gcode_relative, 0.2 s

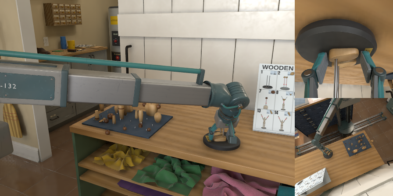R 692 -551 36, 46 26 -85, -49 87 0, 55. Base. Camera -228 -732 474, 84 45 -30, 47 -88 -2

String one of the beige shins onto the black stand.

G91 G1 X-10.8 Y-5.6 Z5.9
